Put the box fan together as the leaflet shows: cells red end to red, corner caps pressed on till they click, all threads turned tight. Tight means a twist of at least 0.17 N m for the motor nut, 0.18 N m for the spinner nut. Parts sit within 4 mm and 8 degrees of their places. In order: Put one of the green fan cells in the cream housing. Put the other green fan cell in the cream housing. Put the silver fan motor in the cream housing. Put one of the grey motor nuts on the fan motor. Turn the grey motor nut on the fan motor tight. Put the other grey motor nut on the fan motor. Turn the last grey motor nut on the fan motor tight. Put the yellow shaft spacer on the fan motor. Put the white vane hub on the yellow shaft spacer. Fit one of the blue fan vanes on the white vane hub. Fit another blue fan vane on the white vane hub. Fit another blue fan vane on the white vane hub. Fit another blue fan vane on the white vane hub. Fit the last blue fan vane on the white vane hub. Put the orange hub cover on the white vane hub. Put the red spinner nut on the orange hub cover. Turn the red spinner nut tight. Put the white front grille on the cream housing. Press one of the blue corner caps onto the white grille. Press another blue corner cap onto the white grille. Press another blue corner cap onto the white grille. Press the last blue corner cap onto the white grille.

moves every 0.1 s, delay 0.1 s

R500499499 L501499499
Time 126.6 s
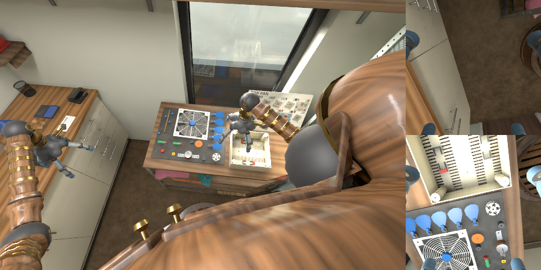C561 R551712364500600500410500456195t500390679i609500679m500609679r391500679e625647289 L325713327500600500590500544195t500610679i610500679m500390679r390500679e375649235 E474561

R505499490 L504499492
R512500476 L509499481
R515499468 L514499469
R515499469 L519499461
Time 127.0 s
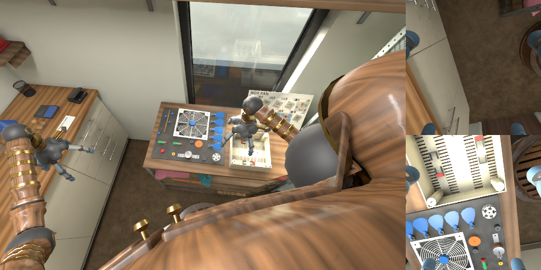C562 R555712357500600500410500456195t500390679i609500679m500609679r391500679e628645284 L328713321500600500590500544195t500610679i610500679m500390679r390500679e378652231 E474561

R510499479 L520500459e525520472
R504500492 L519501460e526518474
L516501467e525515481
L512501476e520510488
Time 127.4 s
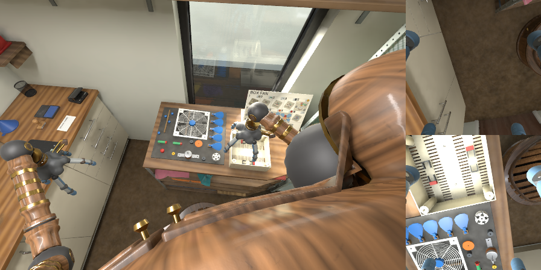C561 R558712352500600500410500456195t500390679i609500679m500609679r391500679e631642278 L336713306499600501590500544195t500610679i610500679m500390679r390500679e390662220 E474562

L507501485e511505494
L504500493
hold
hold
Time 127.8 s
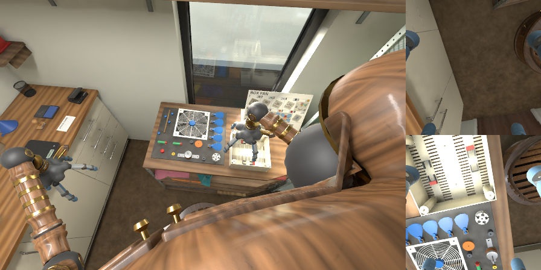C561 R558712351500600500410500456195t500390679i609500679m500609679r391500679e631643277 L339713300500600500590500544195t500610679i610500679m500390679r390500679e397665215 E474561

hold
hold
hold
R501499498 L500500498
hold
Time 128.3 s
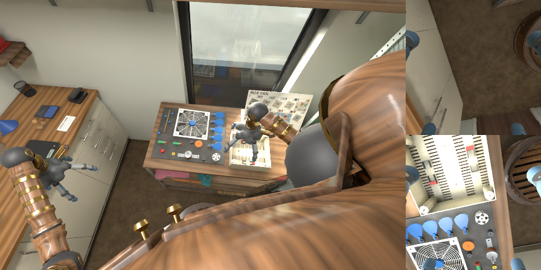C561 R558712351500600500410500456195t500390679i609500679m500609679r391500679e631643277 L339713300500600500590500544195t500610679i610500679m500390679r390500679e396665215 E474561

L500499498
hold
hold
B500499499
B500496492
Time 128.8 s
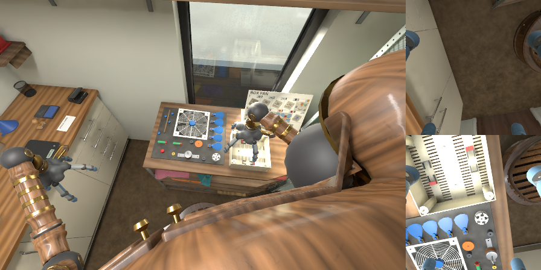C561 R558712351500600500410500456195t500390679i609500679m500609679r391500679e632642277 L339713299500600500590500544195t500610679i610500679m500390679r390500679e396665215 E474561

B499489479
B497481465
B496475454
B495470444
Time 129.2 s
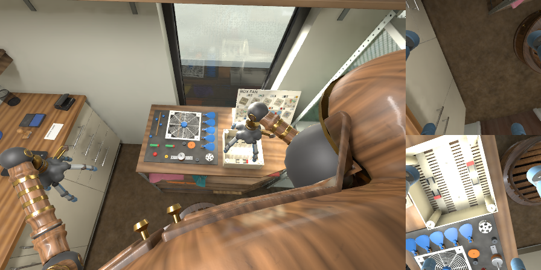C561 R559711351501600500410500456195t500390679i609500679m500609679r391500679e632642280 L340714300501600500590499544195t500610679i610500679m500390679r390500679e398665213 E474562

B495465436
B494462431
B494462429
B493463429
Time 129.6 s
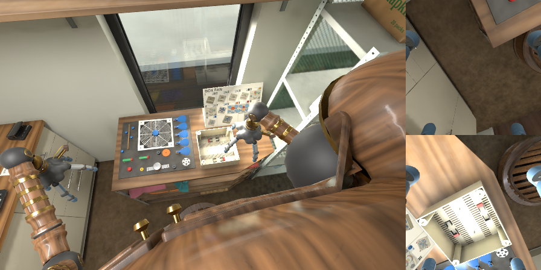C561 R558712350500600500410500456195t500390679i609500679m500609679r391500679e628642279 L339713299500600500590500544195t500610679i610500679m500390679r390500679e395665211 E474561

B494464432
B495467439
B496472447
B496478458
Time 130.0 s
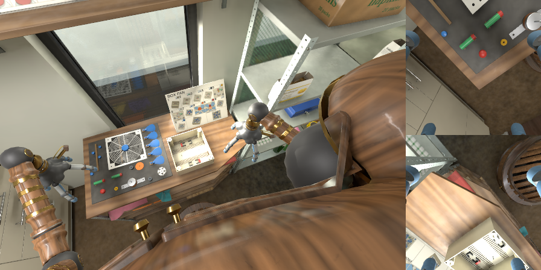C561 R558712351499600500410499456195t500390679i609500679m500609679r391500679e628642278 L339713299500600500590500544195t500610679i610500679m500390679r390500679e394665212 E474561

B498485471
B499492485
hold
hold
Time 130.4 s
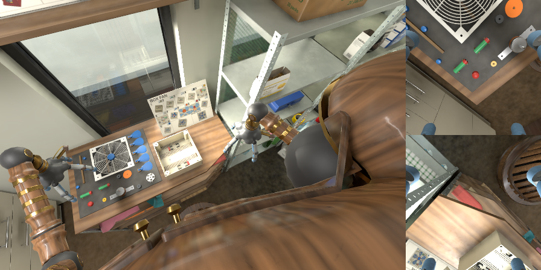C561 R557712351499600500410499456195t500390679i609500679m500609679r391500679e630642277 L338713299500600499590501544195t500610679i610500679m500390679r390500679e395665215 E474561

hold
hold
hold
hold
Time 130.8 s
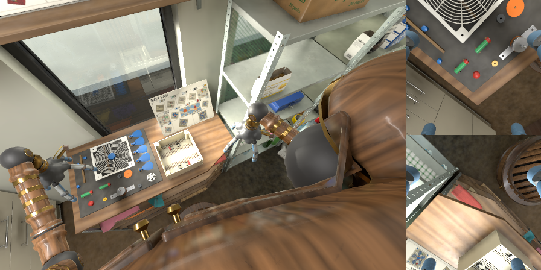C561 R558712351500600500410500456195t500390679i609500679m500609679r391500679e632642277 L339714300500600500590500544195t500610679i610500679m500390679r390500679e397665216 E474562

hold
hold
hold
hold
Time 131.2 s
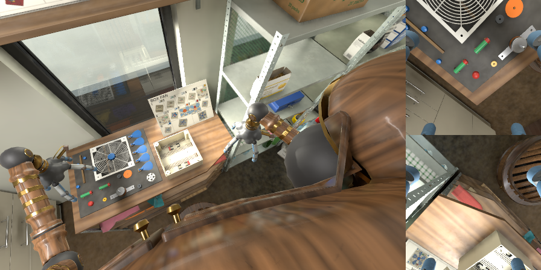C561 R558712351500600500410500456195t500390679i609500679m500609679r391500679e631642277 L339713299500600500590500544195t500610679i610500679m500390679r390500679e396665215 E474561

L500499499
L499496499501502500500
L497493500501505501500
L494491500501507502500
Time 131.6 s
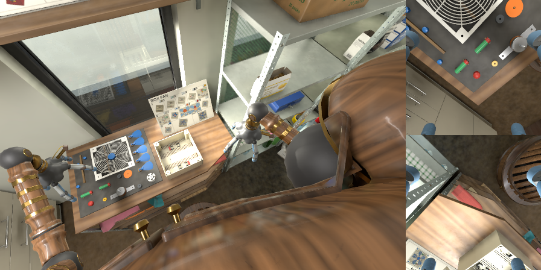C561 R558712351500600500410500456195t500390679i609500679m500609679r391500679e632642277 L338712300500600501591500542195t500610679i610500679m500390679r390500679e396665215 E474561

L493488501502508502500
L491485501503510502500e487493494
L490482500503513502500e484492492
L489480500503515503500e484491493
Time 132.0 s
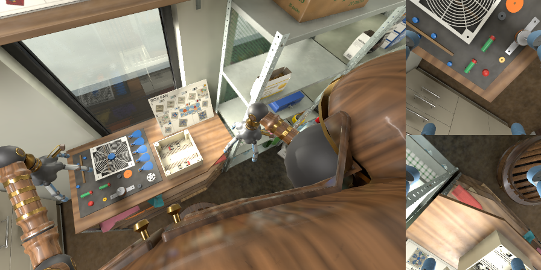C561 R558712351500600500410500456195t500390679i609500679m500609679r391500679e632642277 L334707300496600504596502529195t500610679i610500679m500390679r390500679e393663213 E474561

L489478500503516504500e484490492
L489475500503519504500e482488491
L489474499502521504500e480488490
L490473498502522505500e479486488
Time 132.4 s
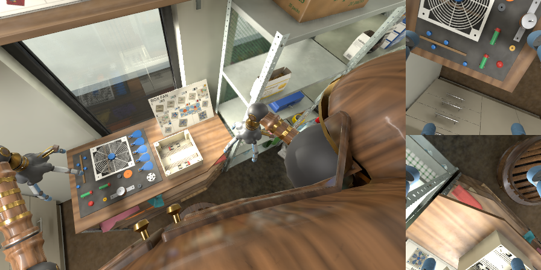C561 R558712351500600500410500456195t500390679i609500679m500609679r391500679e632642277 L329697301492599509600508501195t500610679i610500679m500390679r390500679e386659209 E474561

L491472498502523505500e479485486
L492471496501525506500e479483486
L494471495500527506500e480482484
L496471493500527506500e480480483
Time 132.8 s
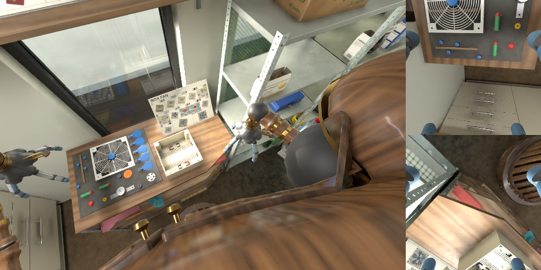C561 R558712351500600500410500456195t500390679i609500679m500609679r391500679e632642277 L325684300488598515592517464195t500610679i610500679m500390679r390500679e377652203 E474562

L499472492499528506500e480479481
L501474490498529506500e480478480
L503475488497530506500e481477479
L505476487497530505500e483476479
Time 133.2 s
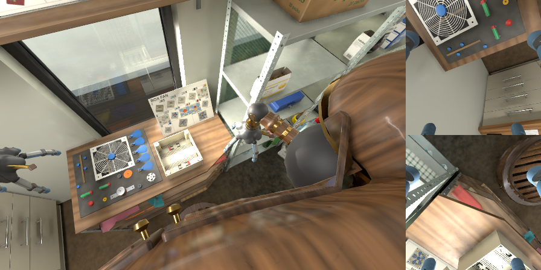C561 R558712351500600500410500456195t500390679i609500679m500609679r391500679e632642277 L325672297485597518564524427195t500610679i610500679m500390679r390500679e368643194 E474561

L507479485496530505500e484475478
L509481484495530505500e485474478
L511482482495530504500e487473478
L513484480495530503500e489473477
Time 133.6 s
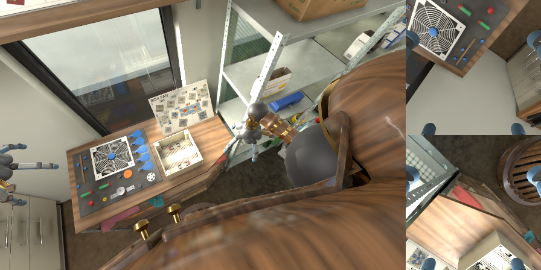C561 R558712351500600500410500456195t500390679i609500679m500609679r391500679e632642277 L328663291485597519521522405195t500610679i610500679m500390679r390500679e361632183 E474562

L515487479494529503500e490473478
L516488478494528503500e491473479
L516490478494527502500e493473480
L517491477494526500500e495475481
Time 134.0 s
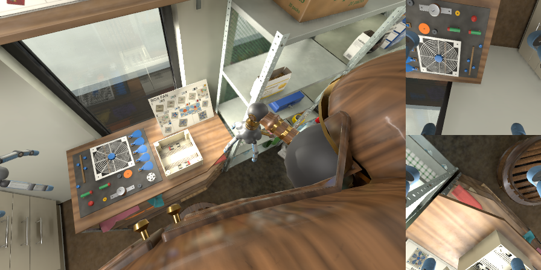C561 R558712351500600500410500456195t500390679i609500679m500609679r391500679e632642278 L335657282487598516475513404195t500610679i610500679m500390679r390500679e357620173 E474562

L517492477493525500500e495474482
L518494477494524500500e496474483
L518494477494522499500e497476483
L517495477494520498500e498478486
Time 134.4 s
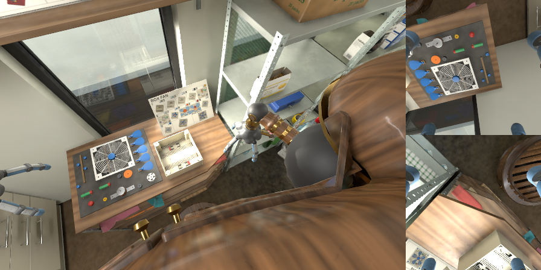C561 R558712351500600500410500456195t500390679i609500679m500609679r391500679e632642278 L343655271492599511440504420195t500610679i610500679m500390679r390500679e356608163 E474561

L516496479495518498500e499479488
L515497481495516498500e499481488
L514497482496514498500e500483490
L513497484497513498500e501486491
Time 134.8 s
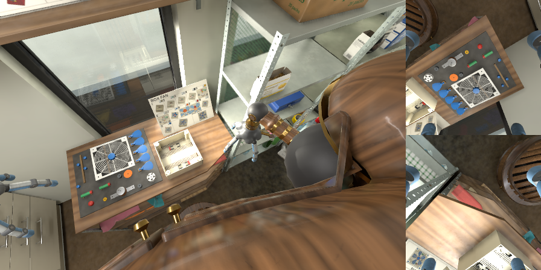C561 R558712351500600500410500456195t500390679i609500679m500609679r391500679e632642278 L349654262496600505421499439195t500610679i610500679m500390679r390500679e356599157 E474561

L511498486497511497500e501489493
L509498488497508498500e500490495
L507498491498506499500e500492497
L505498494499504499500e500495498
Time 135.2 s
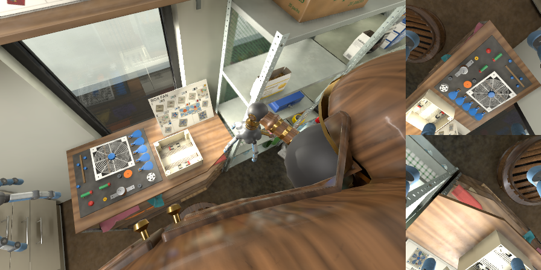C561 R558712351500600500410500456195t500390679i609500679m500609679r391500679e632642278 L354653257499600501412499453195t500610679i610500679m500390679r390500679e357593153 E474561

L503499496499502499500
L502499498
hold
hold
